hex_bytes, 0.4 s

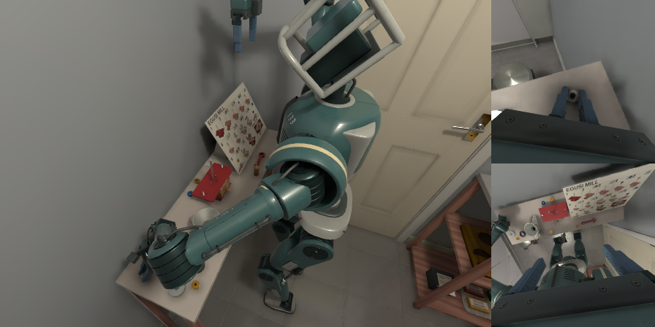R 0 221 775, 0 100 0, 37 0 93, 110. L -352 823 298, -45 82 -36, -62 1 78, 20. Base. Camera 839, 0 69 72, 100 0 0

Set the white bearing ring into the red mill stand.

8008008008008008000007DD8B25BB715801951DF8800800800
